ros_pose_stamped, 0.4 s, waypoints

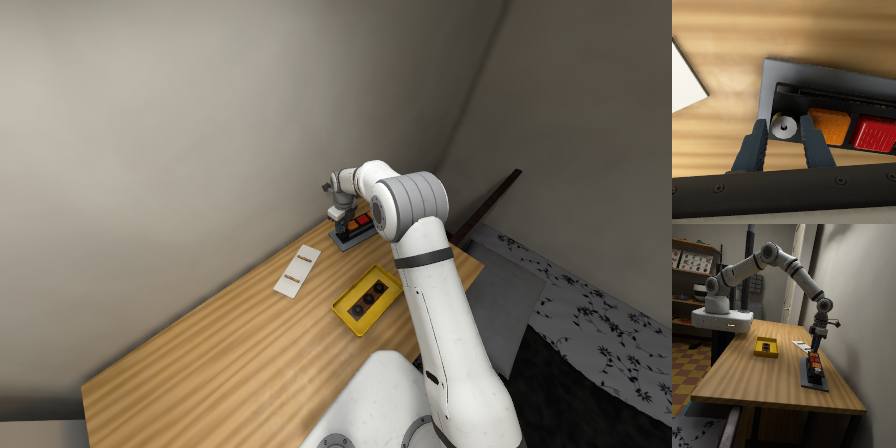R 384 574 964, 0 -1 -100, 100 3 0, 32. Base. Head 45 50. Camera -22 205 1633, 46 45 -77, 71 -71 0
pose: {position: {x: 0.3844, y: 0.5739, z: 0.9644}, orientation: {x: 0.695, y: 0.719, z: -0.005, w: 0.002}}
gripper: {position: 0.0322}
base: {forward: 0.0000, left: 0.0000, turn_left: 0.000}
head: {pan: 0.783, tilt: 0.871}

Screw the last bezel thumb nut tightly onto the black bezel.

pose: {position: {x: 0.3843, y: 0.5742, z: 0.9658}, orientation: {x: 0.314, y: 0.949, z: -0.007, w: -0.001}}
base: {forward: 0.0002, left: 0.0000, turn_left: 0.000}
